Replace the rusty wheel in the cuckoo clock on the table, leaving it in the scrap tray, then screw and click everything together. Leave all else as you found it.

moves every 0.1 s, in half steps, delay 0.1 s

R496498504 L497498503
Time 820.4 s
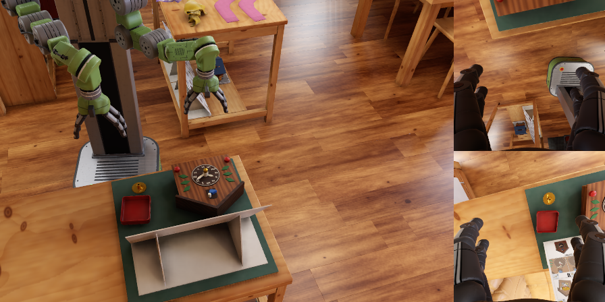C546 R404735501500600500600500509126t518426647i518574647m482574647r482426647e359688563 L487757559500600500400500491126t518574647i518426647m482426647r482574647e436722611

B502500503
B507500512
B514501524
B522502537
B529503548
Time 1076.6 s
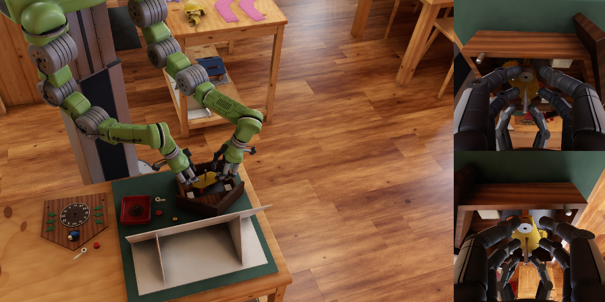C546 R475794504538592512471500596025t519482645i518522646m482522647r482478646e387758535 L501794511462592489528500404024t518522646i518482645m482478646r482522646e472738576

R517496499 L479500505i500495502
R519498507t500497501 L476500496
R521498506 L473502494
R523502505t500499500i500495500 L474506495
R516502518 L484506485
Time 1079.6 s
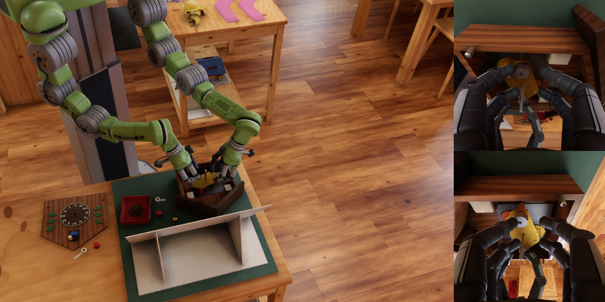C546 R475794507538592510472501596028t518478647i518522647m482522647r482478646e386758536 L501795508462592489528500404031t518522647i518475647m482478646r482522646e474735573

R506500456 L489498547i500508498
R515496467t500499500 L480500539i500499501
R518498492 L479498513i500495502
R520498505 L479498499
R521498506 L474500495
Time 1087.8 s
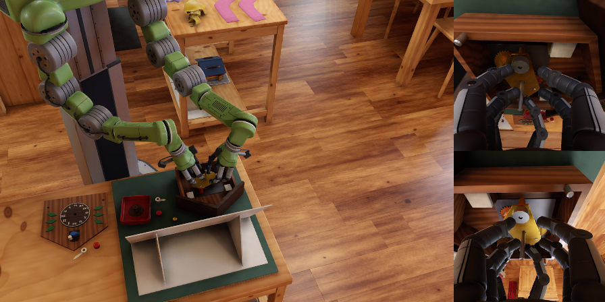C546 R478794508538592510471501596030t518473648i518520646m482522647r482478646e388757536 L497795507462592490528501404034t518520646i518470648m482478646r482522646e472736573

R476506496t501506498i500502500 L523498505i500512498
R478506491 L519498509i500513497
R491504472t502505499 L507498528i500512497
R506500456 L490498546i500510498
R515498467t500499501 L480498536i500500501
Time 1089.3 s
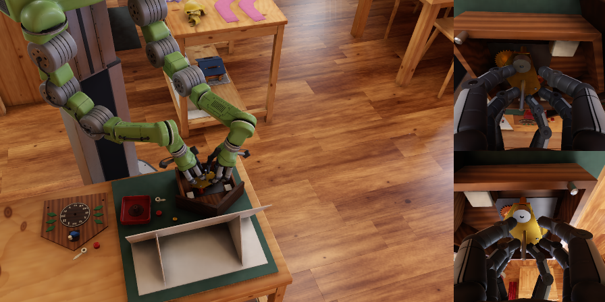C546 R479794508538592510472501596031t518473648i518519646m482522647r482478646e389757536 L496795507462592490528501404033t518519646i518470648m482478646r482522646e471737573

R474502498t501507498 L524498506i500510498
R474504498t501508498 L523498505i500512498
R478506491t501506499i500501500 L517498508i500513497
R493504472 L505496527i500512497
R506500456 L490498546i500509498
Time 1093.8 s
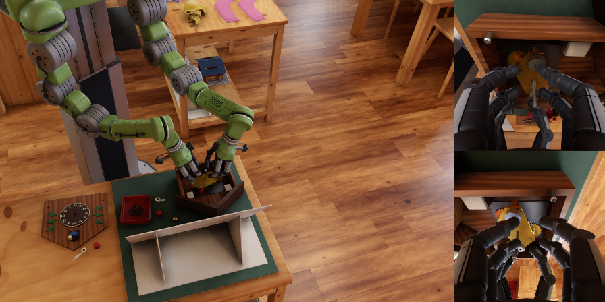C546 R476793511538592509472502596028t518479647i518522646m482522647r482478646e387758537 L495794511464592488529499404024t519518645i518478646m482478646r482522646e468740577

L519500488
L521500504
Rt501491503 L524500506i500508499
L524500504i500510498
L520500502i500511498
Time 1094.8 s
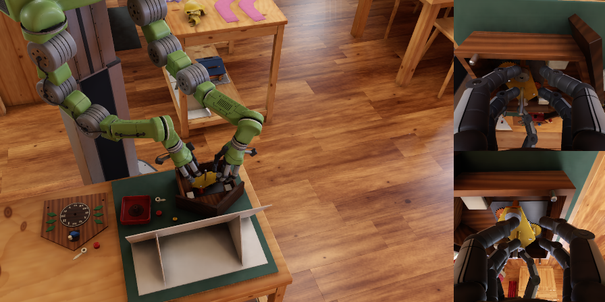C546 R476793511538592509472502596027t519479646i518522646m482522647r482478646e387758537 L502795508463592489529500404025t519522647i518481646m482478646r482522646e474735573

L491500524i500501500
Rt501490503 L486500544
L481500535i500497501
L480500509i500496501
Rt501490502 L479502494
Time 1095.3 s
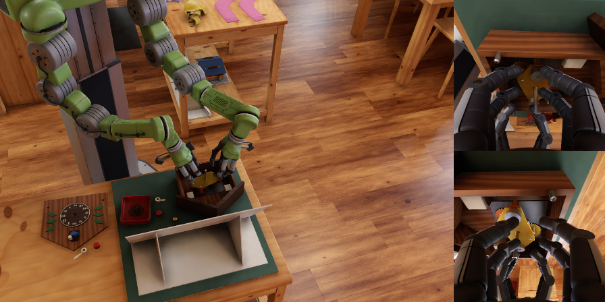C546 R476793511538592509472502596028t519478647i518522646m482522647r482478646e387758537 L499794515464592488529499404027t519523647i518480646m482478646r482522646e470740578

L474504492
Rt501491502 L472506495
L476508494
Rt501491503 L489508473
L504508455t499499500
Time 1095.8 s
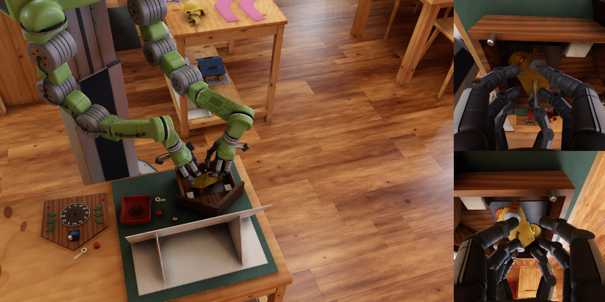C546 R476793511538592509472502596029t519478646i518522646m482522647r482478646e387758537 L495794511464592488529499404024t519518645i518479647m482478646r482522646e468740577

Rt501492503 L513508463t499504501
L518502487
Rt501492503 L521500504t500501500
L524500506i500509498
Rt501492503 L524502504i500510498
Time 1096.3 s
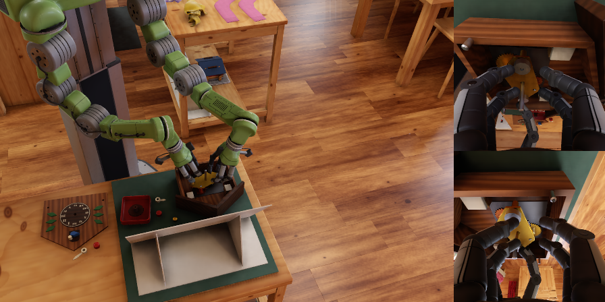C546 R476793511538592509472502596028t518478646i518522646m482522647r482478646e387758537 L499794508462592489529500404034t518522646i518472648m482478646r482522646e472736573

L520502508i500510498
L506500525i500510498
L490500546i500504499
L481500535i500498500
L479500511i500496501
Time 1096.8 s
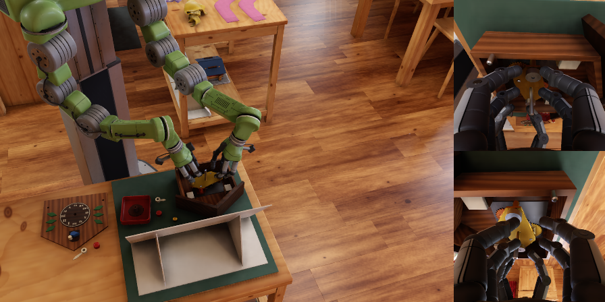C546 R476793511538592509472502596027t518479646i518522646m482522647r482478646e387758537 L500795514463592488529500404024t518522646i518482646m482478646r482522646e472738577

L477500495
Rt501492503 L476504494
L473506494t500498500
L477508492t500498500
L491508472
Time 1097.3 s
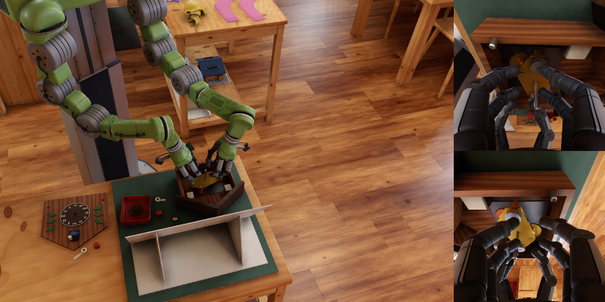C546 R476793511538592509472502596028t518479646i518522646m482522647r482478646e387758537 L495794513464592488529499404028t518522646i518478647m482478646r482522646e468741578

L504508455
L513506463t500503502
L519500485t500501500
L523500502t500501500
Rt502493503 L524500506i500507498
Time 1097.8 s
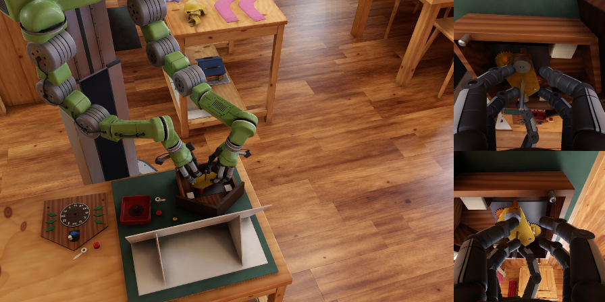C546 R476793511538592509472502596028t518478647i518522646m482522647r482478646e387758537 L498794507462592489529500404033t518521646i518472648m482478646r482522646e472737573

L524500506i500509498
L517500505i500509498
Rt502494502 L490498510i500507499
L469496515
Rt501493502 L472494512i500502500
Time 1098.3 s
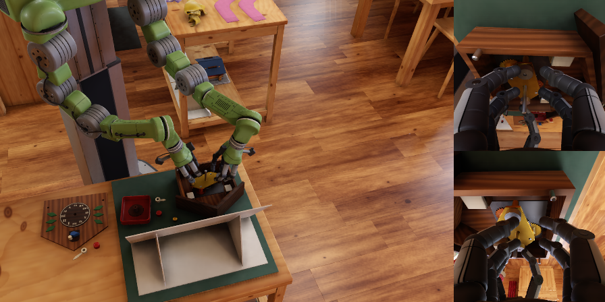C546 R477793511538592509472502596028t519479647i518522646m482522647r482478646e387758537 L498794510463592489529500404024t518522646i518482646m482478646r482522646e471738575

Li500499500
Li500497501
Li500496501
hold
Rt501494502
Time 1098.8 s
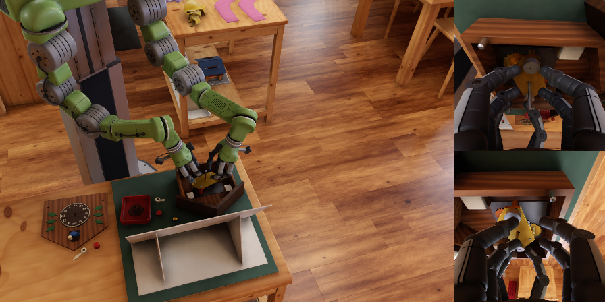C546 R477793511538592509472502596028t518478647i518522646m482522647r482478646e387758537 L497794510463592489529500404027t518522646i518479647m482478646r482522646e470739576

Rt501494502 L499500499
L500502497
hold
Rt501495502
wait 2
L495502485
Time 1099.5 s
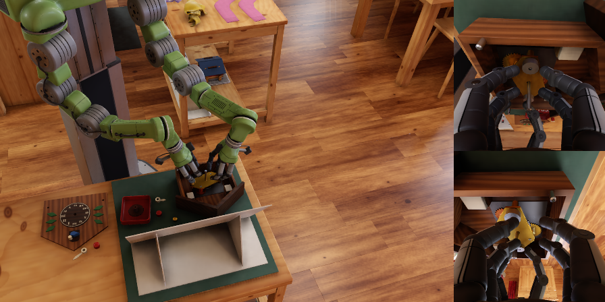C546 R476793511538592509472502596028t518478646i518522646m482522647r482478646e387758537 L497794510463592489528500404027t518522646i518478647m482478646r482522646e470738575

L493506472
L501506479
L513504495
L521502504i500506499
Rt502496502 L524502506i500509498
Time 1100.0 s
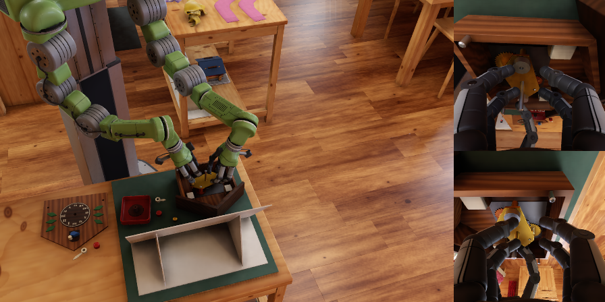C546 R476793511538592509472502596028t518478646i518522646m482522647r482478646e387758537 L498795507462592489529501404035t518522646i518471648m482478646r482522646e471737572

L524500504i500510498
L520500508i500511497
L505498527i500509498
L490500546i500505499
Rt501495502 L480500536i500498501
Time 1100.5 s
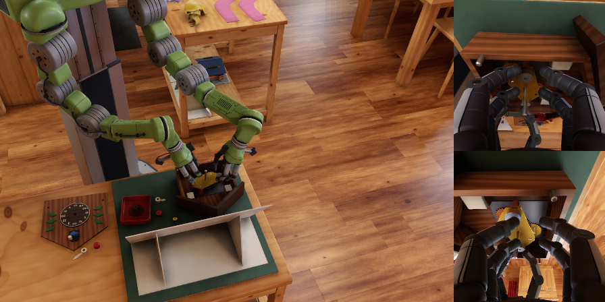C546 R477793510538592509472502596027t519479646i518522646m482522647r482478646e387758537 L501795512463592489529500404024t518522646i518482645m482478646r482522646e472738576

L478500512i500496501
L479500496
L476504494501500501500
L473506494
L476508491
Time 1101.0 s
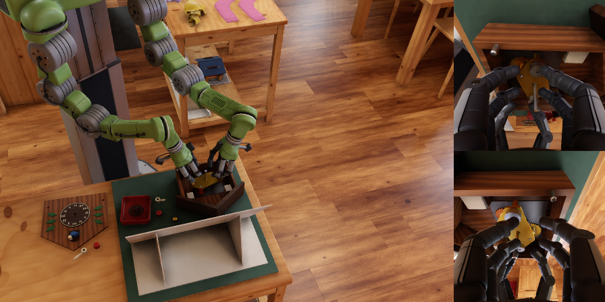C546 R477793511538592509472502596028t519479646i518522646m482522647r482478646e387758537 L497794513464592488529499404028t519522646i518479646m482478646r482522646e468740578

Re499506499 L488508472e505484477
L503508456t499500501
L513508466
L519500488
L521500504t500501500
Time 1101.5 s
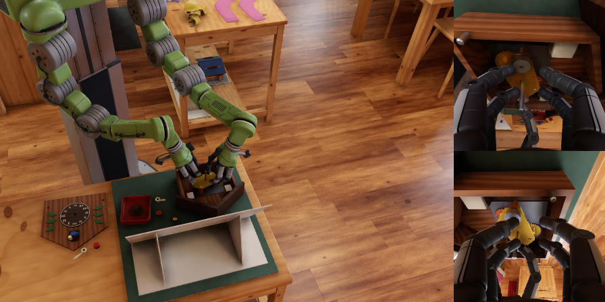C546 R477793511538592509472502596028t518479646i518522646m482522647r482478646e387758537 L497795506462592489529501404034t518521647i518471648m482478646r482522646e471736572

L524502506i500509499
L526502505i500510498
L519500504i500510498
L493496510i500509498
L469494515i500507498
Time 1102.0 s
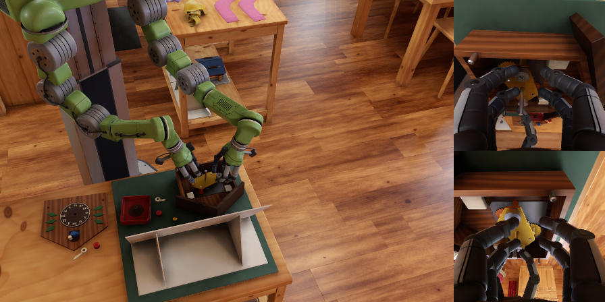C546 R477793510538592509472502596027t519479646i518522646m482522647r482478646e387758537 L501795508463592489529500404027t518522647i518480646m482478646r482522646e473735573

L469494512i500503499
Li500501500
Rt501495502 L497500500i500497501
Li500496501
Li500496501
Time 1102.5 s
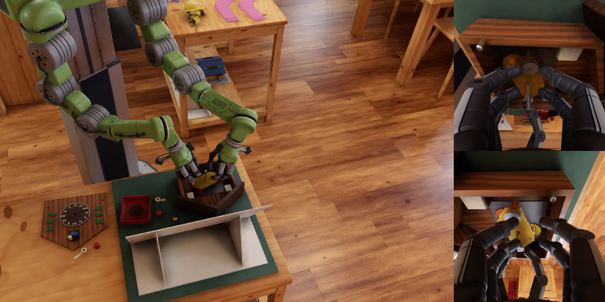C546 R477793511538592509472502596028t518479646i518522646m482522647r482478646e387758537 L497794510463592489529500404026t518522647i518481646m482478646r482522646e470738575

hold
R496514502 L500494500
R499500501501500501500 L500484497
R499494501500500500500 L504482487
R499490499 L508486471
R501490487t500499500 L508496469
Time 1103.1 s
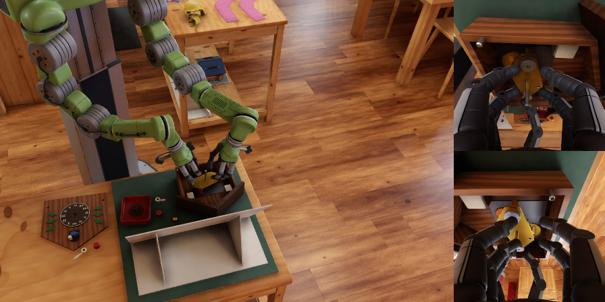C546 R477793511537592509472502596031t519475648i518522646m482522647r482478646e387758537 L498792509463592489529500404028t518522647i518479646m482478646r482522646e471736574

R509496467503500500500t499503499 L504506481
R510506466504500501500t499504499 L501518496
R507516481t499503499 L503522503
R503516506 L502520504
R506510522 L503520506
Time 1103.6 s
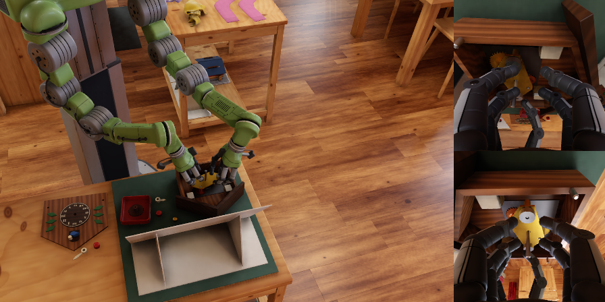C546 R478793505537592511471500596029t518477647i518522646m482522647r482478646e390757534 L499793504463592489529500404029t518522647i518478645m482478646r482522646e473733570

R505506524
R496506513 Li500500502
R484506502t500502499
R480506498t501504499 Li500501503
R479506496
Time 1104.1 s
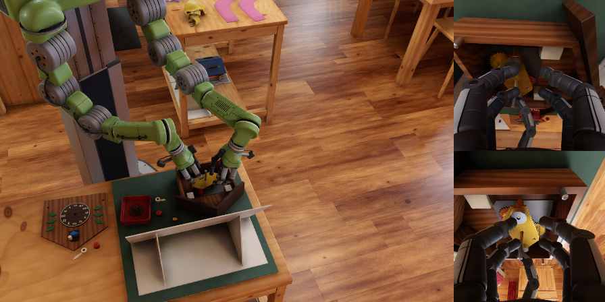C546 R477794508538592510471501596031t517475647i518522646m482522647r482478646e388758536 L499793504463592489529501404029t518522647i518477645m482478646r482522646e474733570

R477506495t502505499
R485506483
R503504462t501505499
R516500457t500501500
R521500478t499498500 Li500501503
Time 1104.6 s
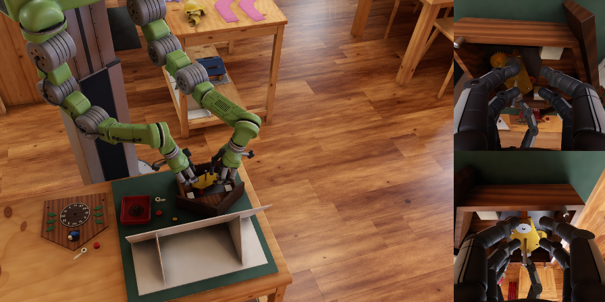C546 R475794503537592511471500596026t519480646i518522646m482522647r482478646e389757533 L499793504463592489529501404029t518522647i518478646m482478646r482522646e474733570

R521500498
R521500506
R521498506
R524500506i500497500
R517502516 L502522504
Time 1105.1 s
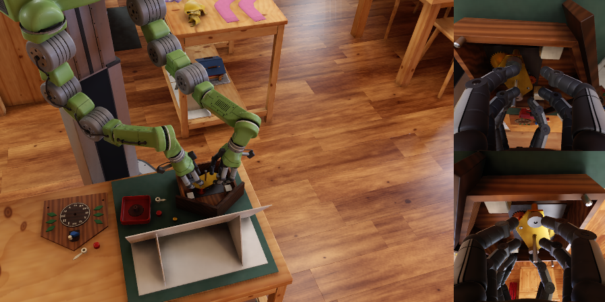C546 R479794502537592511471500596031t518478646i518524647m482522647r482478646e393756532 L500793504463592489529501404028t518522647i518479647m482478646r482522646e474733570

R503504538i500496500
R487504543 Li500500501
R481500523i500499500
R479502505t500504500i500501500
R480506495
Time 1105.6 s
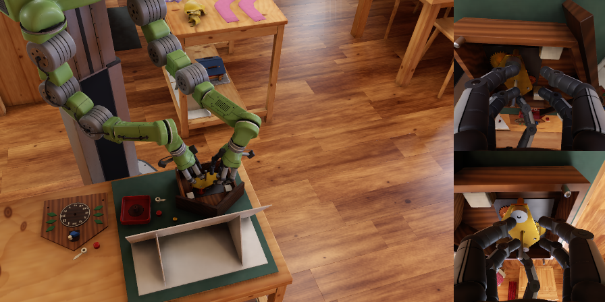C546 R478794509538592510471501596030t518475647i518521647m482522647r482478646e389758536 L499793504463592489529501404028t518522647i518478647m482478646r482522646e474733569

R480506495t501505500
R477506495
R481506496t501505499
hold
R500500500
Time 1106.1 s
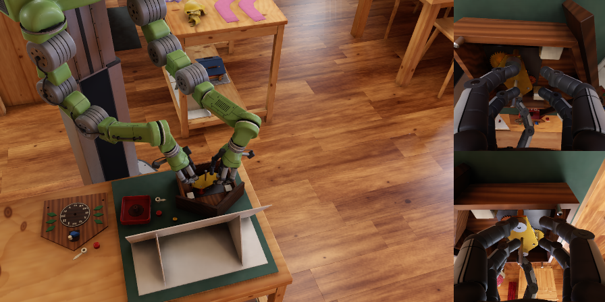C546 R473794507537592511471500596027t519480647i518522647m482522647r482478646e386759536 L500793504463592489529501404029t518522647i518478646m482478646r482522646e474733570

Rt500499500
Rt500498500
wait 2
R504502498t500499500
Li500501502
hold
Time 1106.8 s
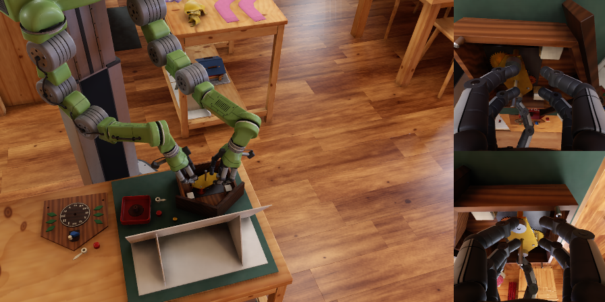C546 R473795507537592511472500596028t519478646i518522647m482522647r482478646e386759536 L500793504463592489529501404029t518522647i518478646m482478646r482522646e474733570

hold
R508500474
R516500454
R520502464
R521502489
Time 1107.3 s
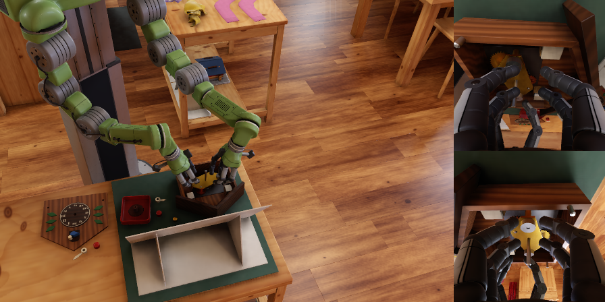C546 R476794501537592511471500596028t519478646i518522647m482522647r482478646e390757533 L500793504463592489529501404028t518522647i518478646m482478646r482522646e474733570

R521500504
R523500505
R524502506i500496500
R522504509
R509506528i500494500 Li500500502
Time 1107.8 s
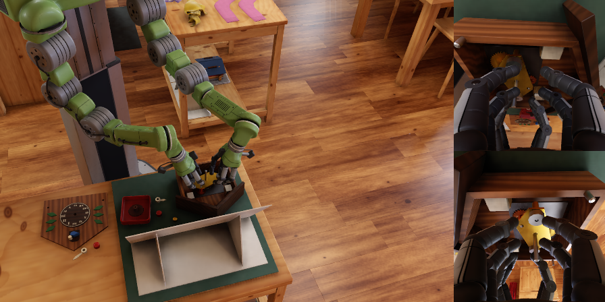C546 R480794502537592511471500596032t519478646i518525647m482522647r482478646e393756532 L499793504463592489529501404028t518522647i518479646m482478646r482522646e474733570

R494504544
R484502534 Li500500502
R481500512i500501500
R479504499t500505499
R479506496
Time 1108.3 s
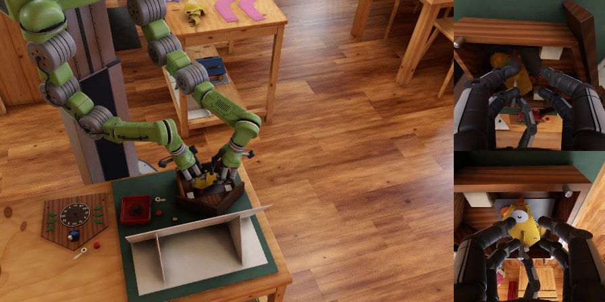C546 R478794508538592510471501596029t518476647i518521647m482522647r482478646e389758535 L500793504463592489529501404029t518522647i518478647m482478646r482522646e474733569

R477508495t501504500
R480508492
R493506472
R510502454t501503499
R519500465t500499500
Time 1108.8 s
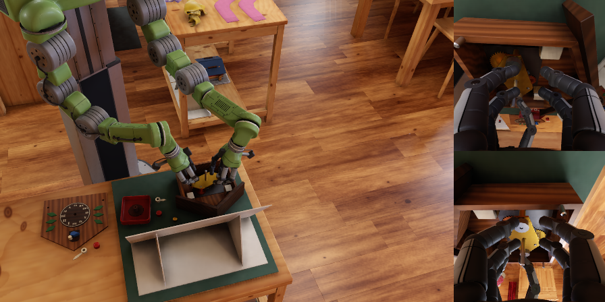C546 R475794504537592511471500596026t519480647i518522647m482522647r482478646e389758533 L500793504463592489529501404028t518522647i518478647m482478646r482522646e474733570

R521500489
R521500504
R521500506
R524502506i500496499
R524504509i500495499
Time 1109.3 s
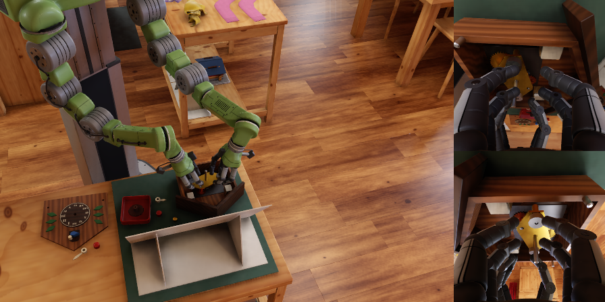C546 R479794502537592511471500596031t519479647i518526647m482522647r482478646e393756532 L499793504463592489529501404028t518522647i518478646m482478646r482522646e474733570

R509504528i500494499
R493502543
R484502534
R481500512i500501500
R477504501
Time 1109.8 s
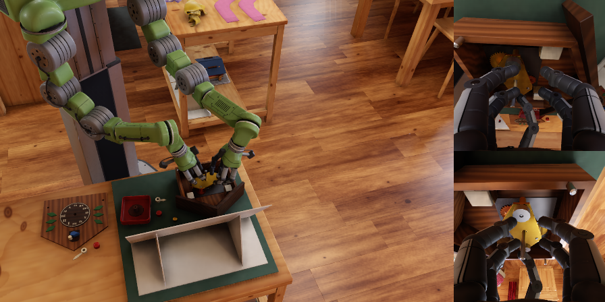C546 R480794508538592510472501596031t518474648i518520646m482522647r482478646e390758535 L500793504463592489529501404029t518522647i518478647m482478646r482522646e474733569

R479508496t500504499
R480508495t501504499
R481506493
R504504490
R531498485t501503499
